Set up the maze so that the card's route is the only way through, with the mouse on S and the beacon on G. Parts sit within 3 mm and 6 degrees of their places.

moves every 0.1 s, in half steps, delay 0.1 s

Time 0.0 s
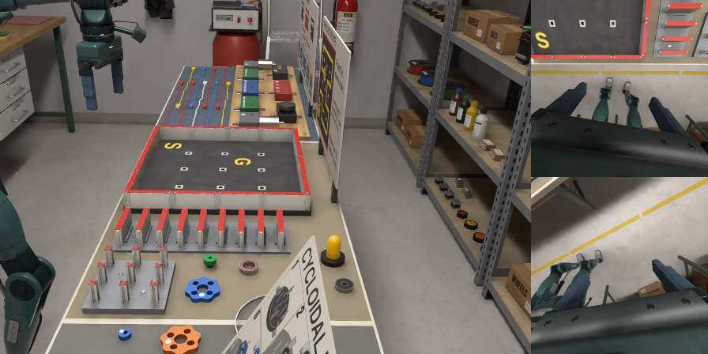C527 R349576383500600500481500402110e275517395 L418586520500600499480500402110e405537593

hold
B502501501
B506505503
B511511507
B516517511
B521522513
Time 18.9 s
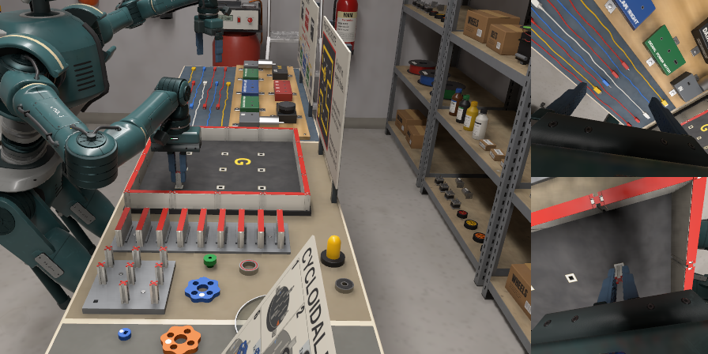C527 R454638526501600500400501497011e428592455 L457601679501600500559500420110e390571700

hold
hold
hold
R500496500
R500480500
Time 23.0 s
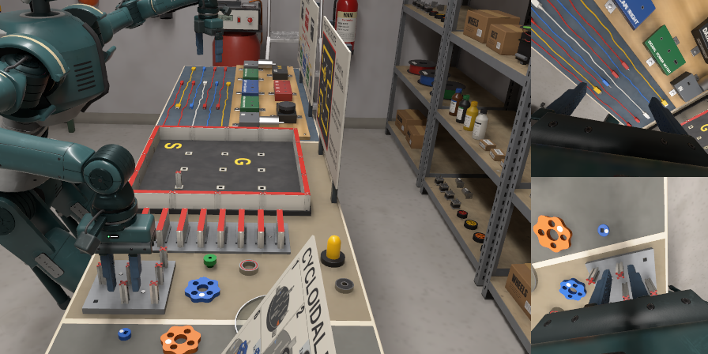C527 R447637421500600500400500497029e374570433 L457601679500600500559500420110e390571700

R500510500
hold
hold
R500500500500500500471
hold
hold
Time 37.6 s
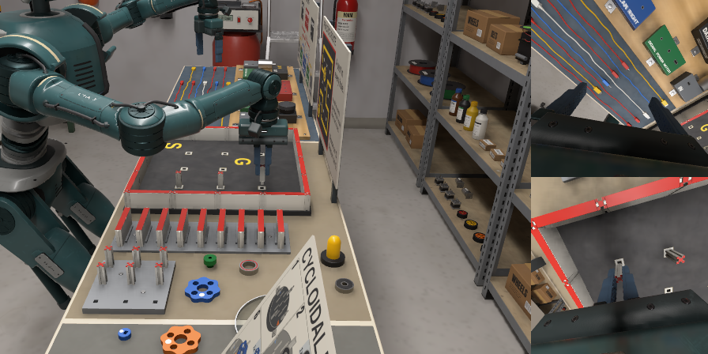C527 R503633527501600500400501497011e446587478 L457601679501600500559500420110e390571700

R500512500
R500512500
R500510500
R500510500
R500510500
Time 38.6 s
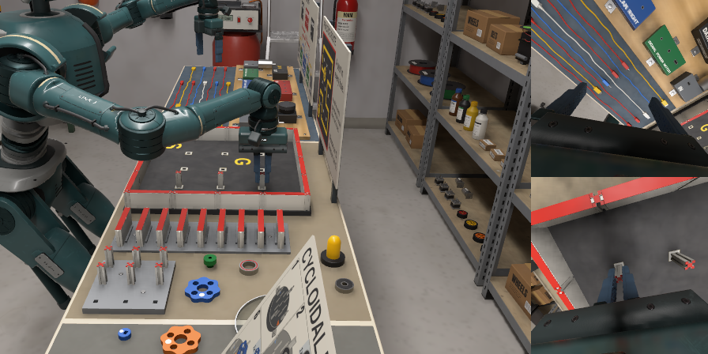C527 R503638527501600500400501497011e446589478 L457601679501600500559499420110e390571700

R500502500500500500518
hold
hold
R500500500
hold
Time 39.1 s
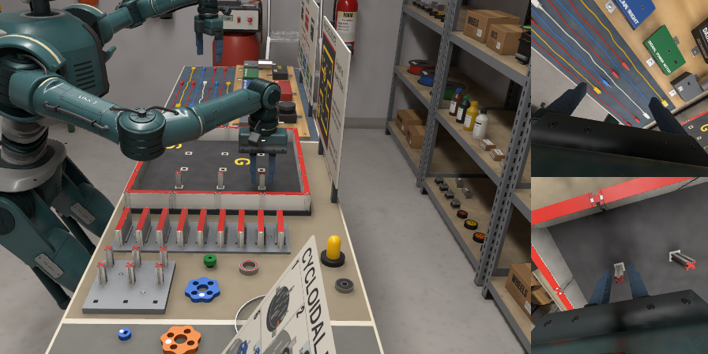C527 R503638527501600500400501497029e446589478 L457601679500600500559500420110e390571700

R500486500
R500464500
R496450495
R491450486
R476460464
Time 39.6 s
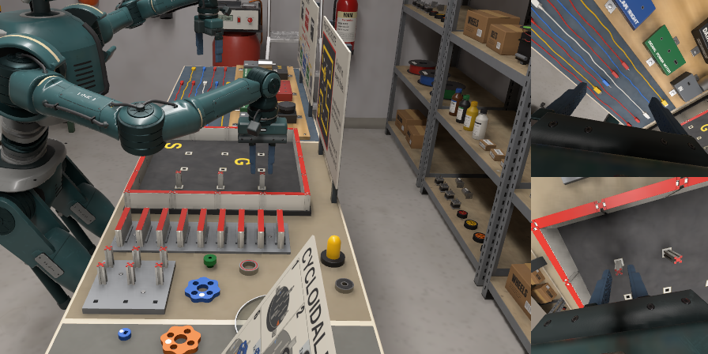C527 R503629526501600500400501497029e446585476 L457601679501600500559500420110e390571700

R456478440
R444492423
R440498418
R439500416
R439500416
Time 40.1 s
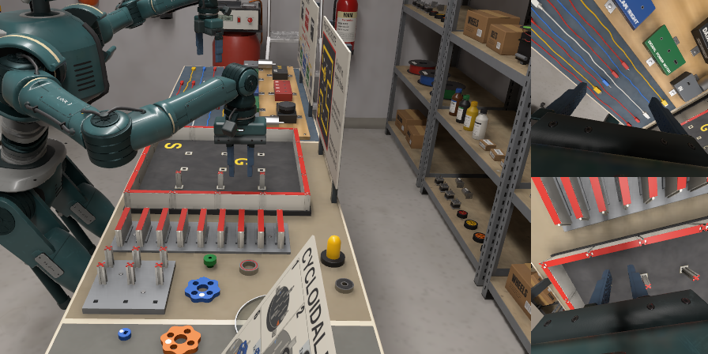C527 R488626506501600500400501497029e432585456 L457601679500600500559499420110e390571700

R438500414
R439500416
R439502416
R439502416
R440500418
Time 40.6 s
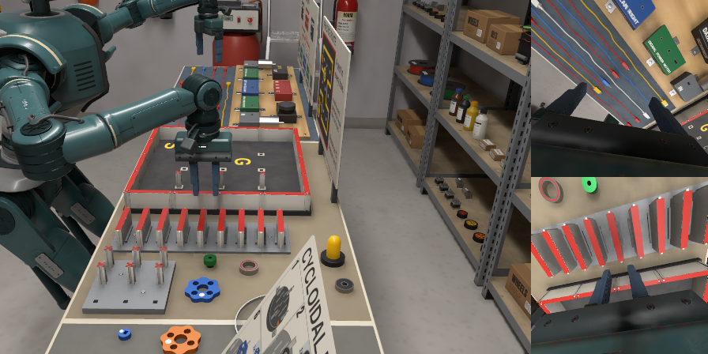C527 R471626483501600500400501497029e409582440 L457601679500600500559499420110e390571701

R440500418
R439500416
R439500416
R439500416
R440500418
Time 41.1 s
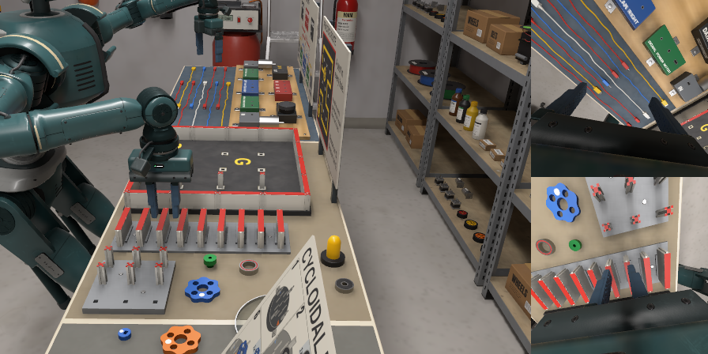C527 R454626460501600500400501497029e383574433 L457601679501600500559499420110e390571700

R439500416
R441498415e420474504
R445502420e434484507
R448506430e440484510
R461510446
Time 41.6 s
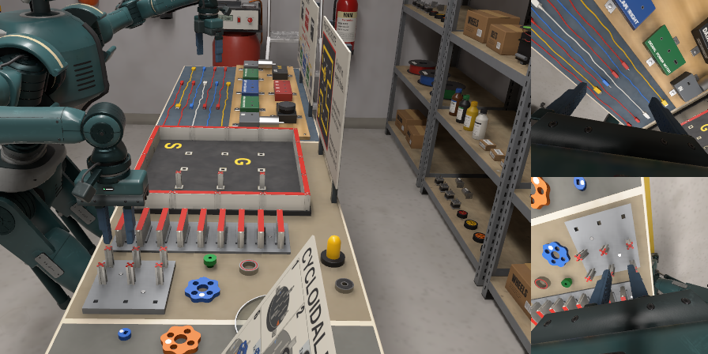C527 R438626438501600501400501497029e363567434 L457601679501600500559499420110e390571701

R474514465
R487514481
R495512491
hold
hold
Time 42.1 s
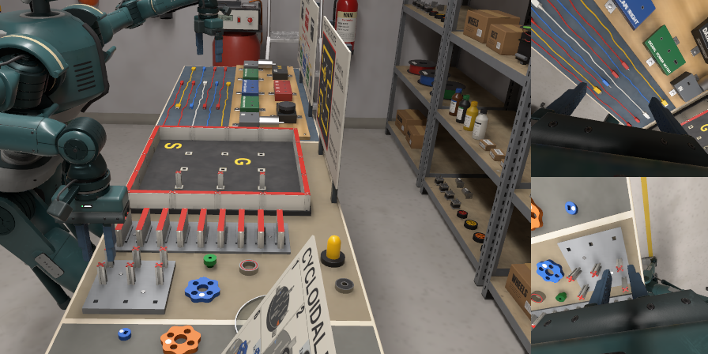C527 R435629433500600500400500497029e359566435 L457601679501600500559500420110e390571701

hold
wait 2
R501512502
R499524503
R498530501
R499530498
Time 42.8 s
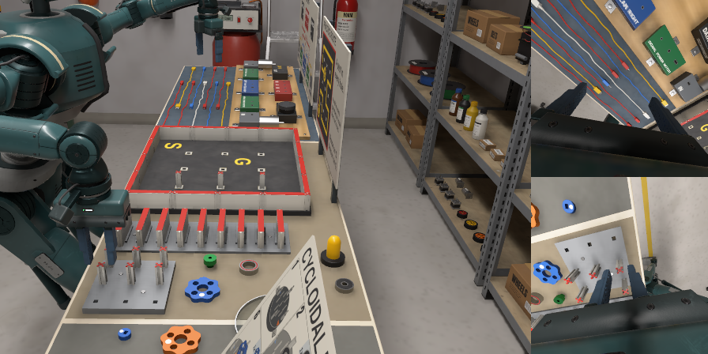C527 R435633433500600500400500497029e360566435 L457601679500600500559500420110e390571701

R502526499
R500518500
R500510500
hold
hold
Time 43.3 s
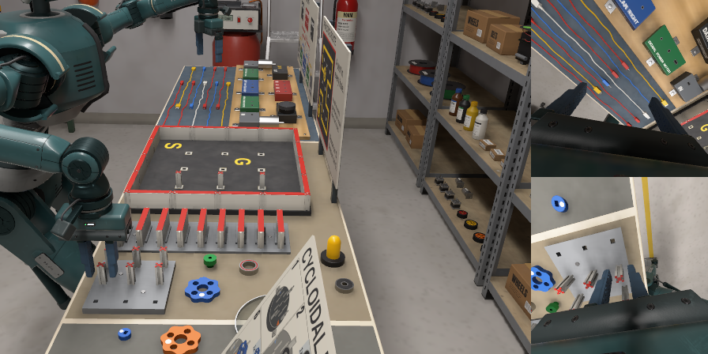C527 R435638433500600500400500497029e361566435 L457601679501600500559500420110e390571701

R500500500500500500471
hold
hold
hold
hold
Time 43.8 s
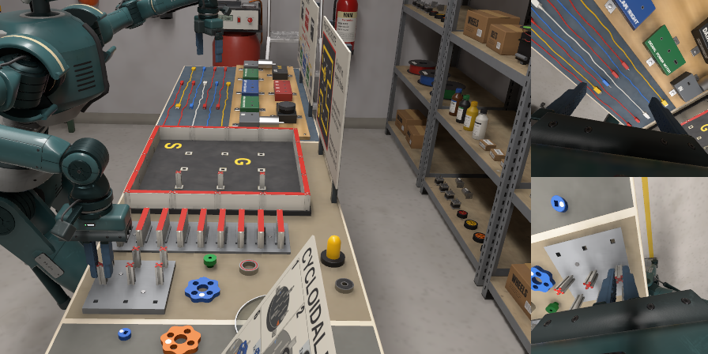C527 R435638433500600500400500497012e361566435 L457601679501600500559500420110e390571701

hold
R500496500
R500486500
R500470500
R501448502
R500434506
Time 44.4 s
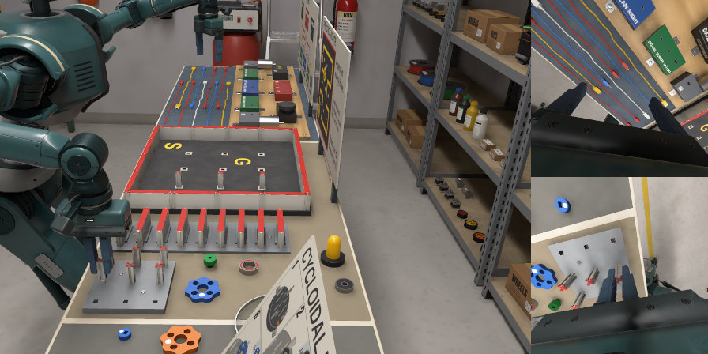C527 R435633433500600500400500497011e360565435 L457601679500600500559500420110e390571701

R504440528
R508458557
R514478582e521514494
R515494599
R518500604
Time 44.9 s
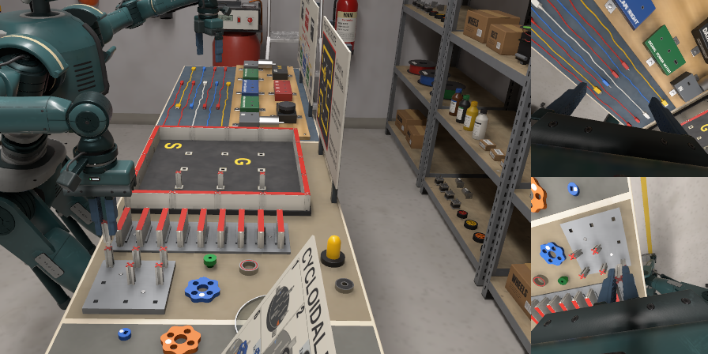C527 R437621447501600500400501497011e363567434 L457601679500600500559500420110e390571701

R516500605
R516500605
R516502605
R518502604
R516500605
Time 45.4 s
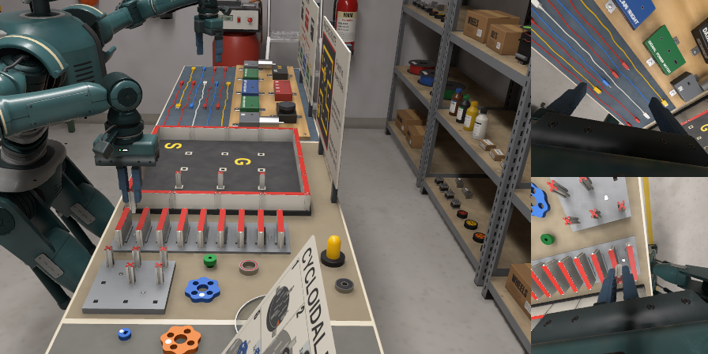C527 R441622476501600500400501497011e382574433 L457601679501600500559500420110e390571700

R516500605e608534520
R516500605e611528529
R518500604
R518500604
R516500605
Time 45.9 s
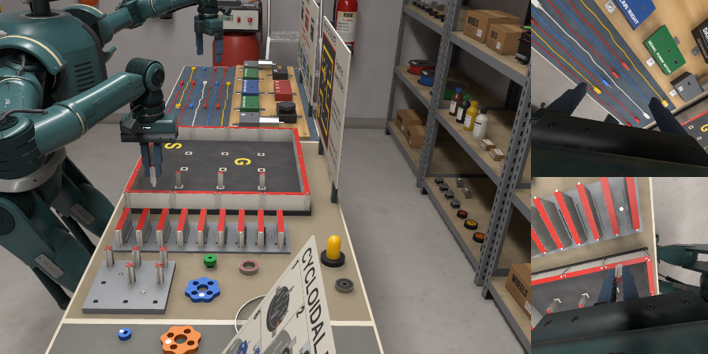C527 R446621505501600500400501497011e413582442 L457601679500600500559500420110e390571700

R516500607
R516500607e596494580
R516502605e585482584
R515504603e574474583
R516510601e564480585
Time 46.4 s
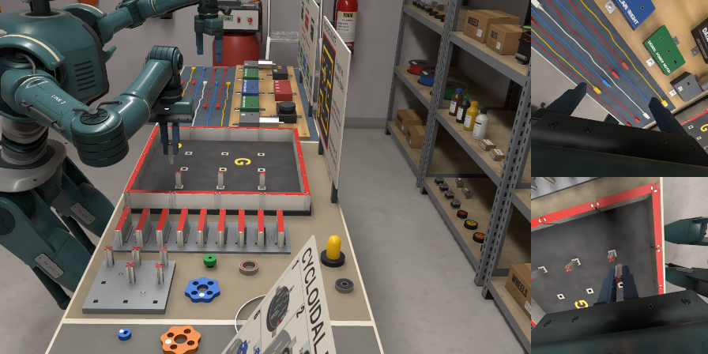C527 R450622534501600500400501497011e439581464 L457601679501600500559500420110e390571701

R514524582
R509540559
R505542530
R503536509
R500524500
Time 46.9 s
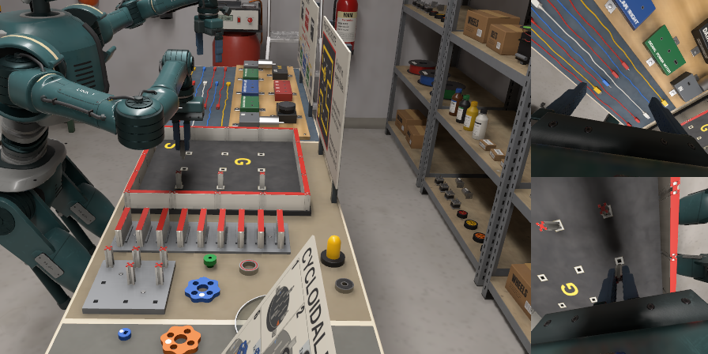C527 R453630551501600500400501497011e446584476 L457601679500600500559500420110e390571701

R499514498
hold
R500502500
hold
hold
hold
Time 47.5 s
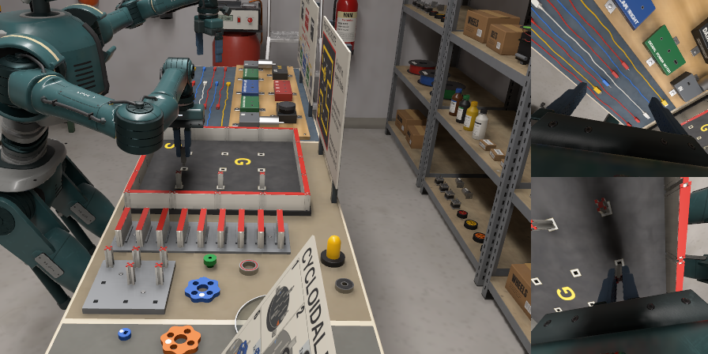C527 R453633551501600500400501497011e445585476 L457601679501600500559500420110e390571701

R500502500
R501506502
R501510502
R500512500
R500510500
R500510500
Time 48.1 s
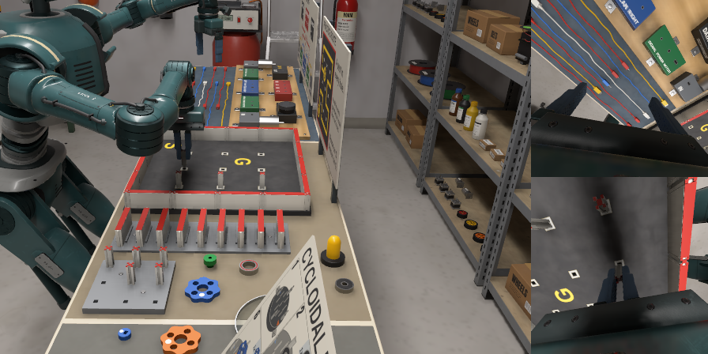C527 R453635551501600500400501497011e445586476 L457601679500600500559500420110e390571701

R500510500
R500510500
R500510500
R500508500
R500506500
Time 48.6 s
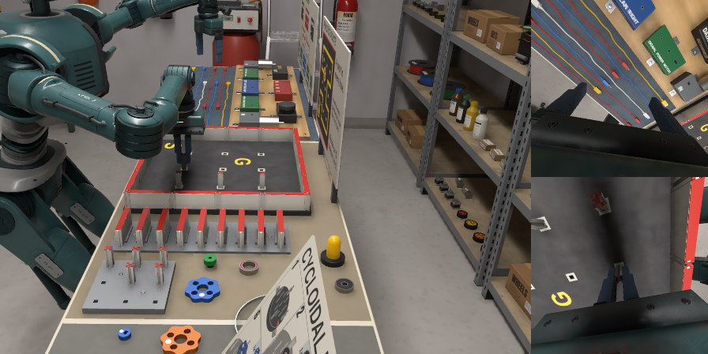C527 R453638551501600500400501497011e445588476 L457601679501600500559500420110e390571700

hold
hold
R500502500500500500518
hold
hold
hold
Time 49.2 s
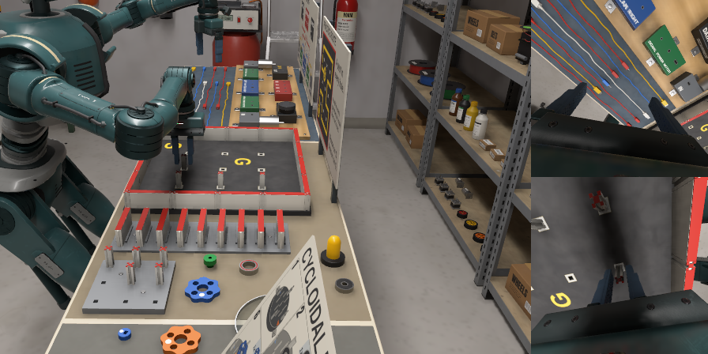C527 R453638551501600500400501497029e445588476 L457601679500600500559500420110e390571700

R500490500
R500470500
R499454496
R498450488
R498456467
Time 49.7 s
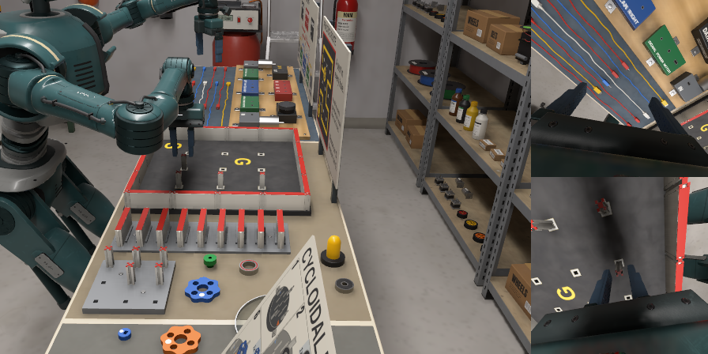C527 R453630550501600501400501497029e445584475 L457601679501600500559500420110e390571700

R499472434
R496486410
R494496398
R494500398
R496502397
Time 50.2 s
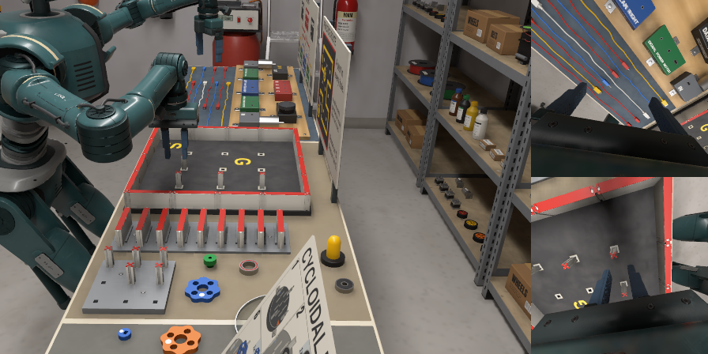C527 R452626526501600501400501497029e430581454 L457601679501600500559499420110e390571700

R495500395
R495500395
R496500397
R494500398
R494500398
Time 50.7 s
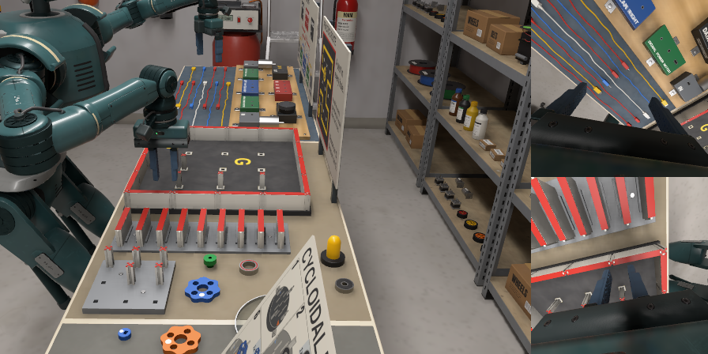C527 R450626497501600501400501497029e404578437 L457601679500600500559499420110e390571700

R496500397
R497500394
R495500395
R495500395
R496500397
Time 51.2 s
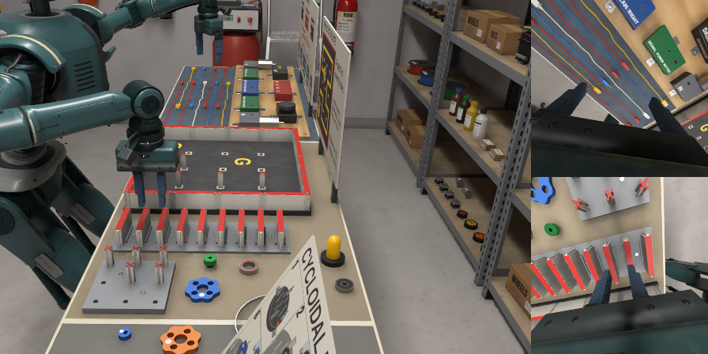C527 R449626468501600501400501497029e382574433 L457601679501600500559499420110e390571700

R496500397
R495500395
R495502400e471498498
R496504410
R498508426
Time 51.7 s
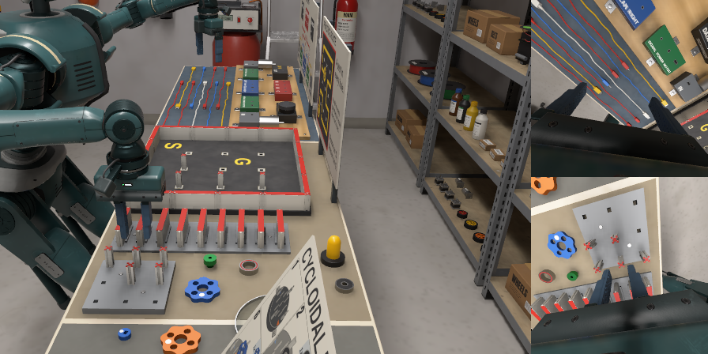C527 R448626441500600501400500497029e372572433 L457601679501600500559499420110e390571700

R498514449
R498514471
R500512487
R501508497
R500504500
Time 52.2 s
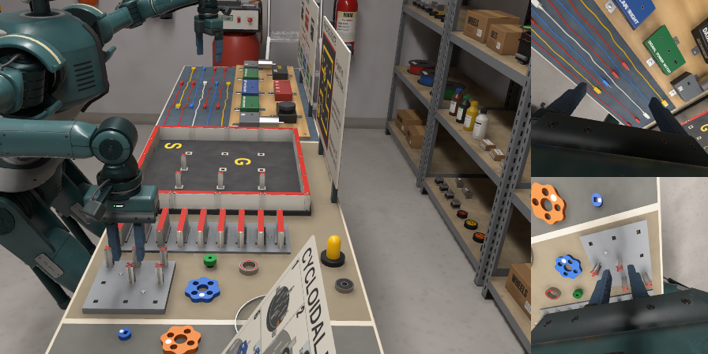C527 R447629433500600500400500497029e371572433 L457601679501600500559500420110e390571700

hold
hold
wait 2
R501510502
R501522502
R500530500
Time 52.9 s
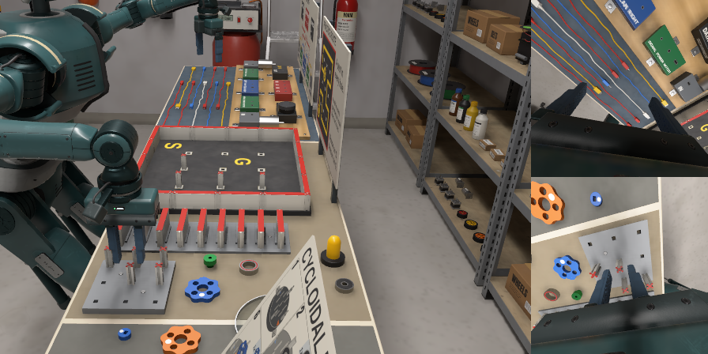C527 R447632433500600500400500497029e371572433 L457601679501600500559500420110e390571700

R500532500
R500526500
R500518500
R500510500
hold
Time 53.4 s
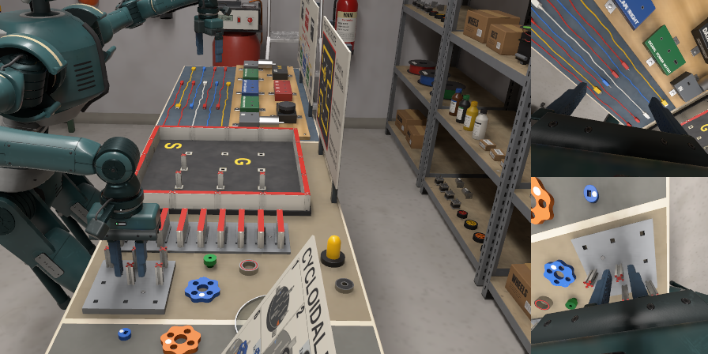C527 R447638433500600500400500497029e372572433 L457601679501600500559500420110e390571700

hold
R500500500500500500471
hold
hold
hold
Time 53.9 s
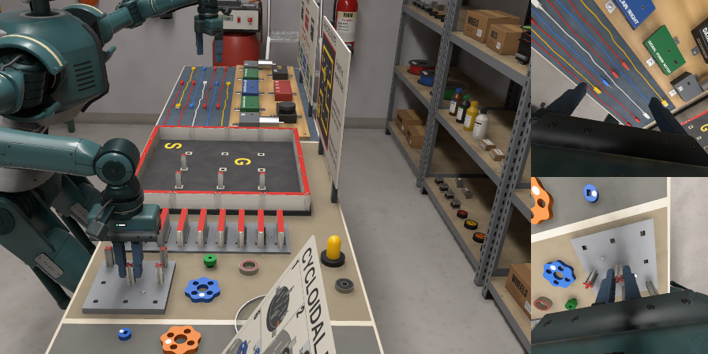C527 R447638433500600500400500497012e372572433 L457601679501600500559500420110e390571700

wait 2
R500498500
R500486500
R500470500
R501446502
R503432507
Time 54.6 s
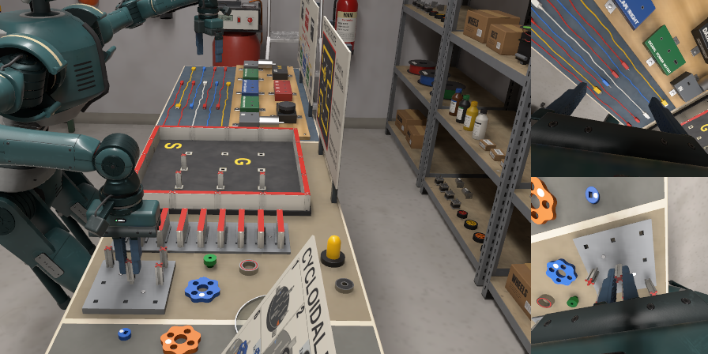C527 R447633433500600500400500497011e371572433 L457601679500600500559500420110e390571700

R507440531
R515460558
R523480583
R526494599
R526500605
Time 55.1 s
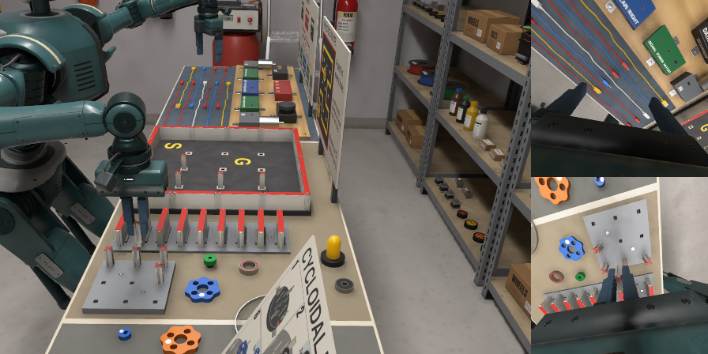C527 R451622448500600500400500497011e378573432 L457601679500600500559500420110e390571700

R526500605
R526500604
R528500605e578512514
R528502605e584508520
R526500605
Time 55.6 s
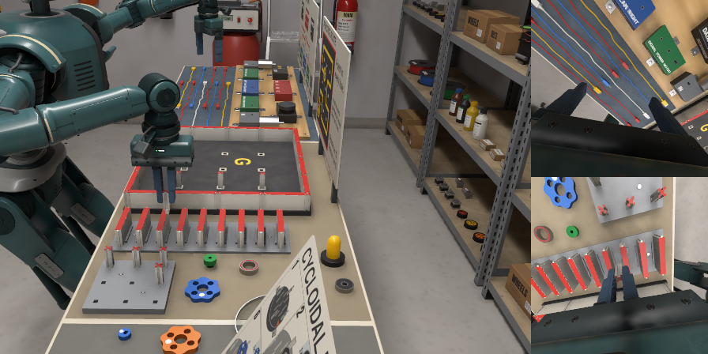C527 R459622477500600500400500497011e399576436 L457601679501600500559500420110e389570701

R526500604
R528500603
R528500603
R526500605
R526500605e585498567
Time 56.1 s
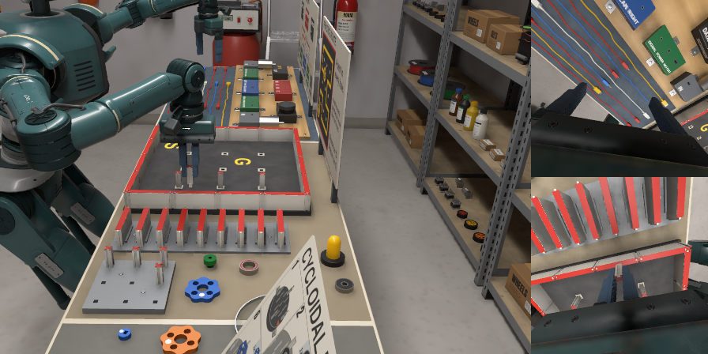C527 R466622506501600500400501497011e423580448 L457601679501600500559500420110e390571700

R528500605
R528498605
R526500605
R526504605
R526510599
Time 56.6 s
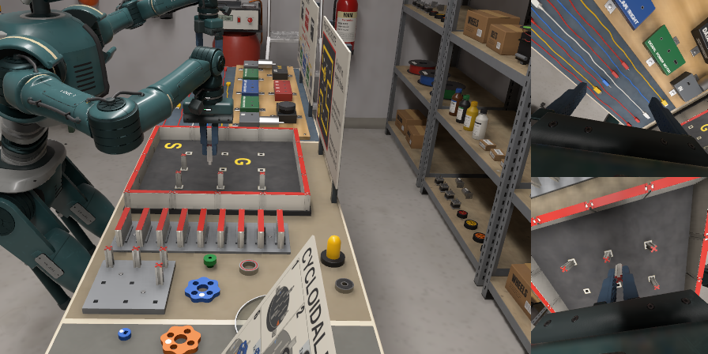C527 R473622535500600500400500497011e443580470 L457601679501600500559500420110e390571700

R522526582
R516540560
R509544531
R503538509
R500524500
